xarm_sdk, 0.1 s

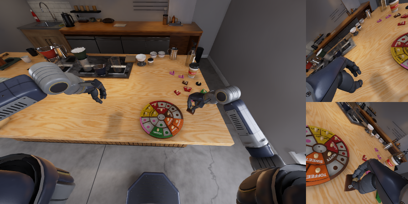R 508 -225 1025, 0 0 -100, 88 48 0, 7, tips 15 34 125, 24 56 126, 6 57 125, -10 40 64, -21 39 58. L 446 272 1152, 0 0 -100, -100 1 0, 15, tips 15 -32 125, 24 -62 126, 6 -61 125, -9 -40 66, -21 -39 59. Base. Camera 111 3 1531, 65 2 -76, 3 -100 0
right.set_servo_cartesian([508.4, -224.9, 1025.1, -179.9, 0.0, 118.6])
right.set_gripper_position(62)
right.move_thumb(15.0, 34.3, 124.6)
right.move_index(23.6, 55.7, 125.6)
right.move_middle(6.0, 57.1, 124.8)
right.move_ring(-10.0, 40.0, 64.3)
right.move_little(-21.1, 39.3, 58.0)
left.set_servo_cartesian([446.1, 272.0, 1152.3, -180.0, -0.1, -90.8])
left.set_gripper_position(132)
left.move_thumb(15.4, -31.7, 124.5)
left.move_index(23.5, -61.6, 125.6)
left.move_middle(6.1, -61.5, 125.3)
left.move_ring(-9.5, -40.2, 65.8)
left.move_little(-21.3, -38.7, 59.4)
base.move(0.0, 0.0, 0.0)

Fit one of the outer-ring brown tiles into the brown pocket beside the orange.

right.set_servo_cartesian([499.0, -179.0, 1022.5, -179.8, 0.0, 134.1])
right.set_gripper_position(45)
right.move_thumb(15.2, 35.6, 124.3)
right.move_index(23.9, 55.0, 125.7)
right.move_middle(6.4, 56.8, 125.0)
right.move_ring(-10.0, 40.1, 64.8)
right.move_little(-21.5, 39.3, 58.7)
left.set_servo_cartesian([446.2, 272.3, 1152.3, -180.0, -0.1, -90.8])
left.move_thumb(15.3, -31.7, 124.6)
left.move_index(24.0, -62.0, 125.6)
left.move_middle(6.0, -61.2, 125.3)
left.move_little(-21.2, -38.7, 59.5)
base.move(-0.1, -0.1, 0.0)
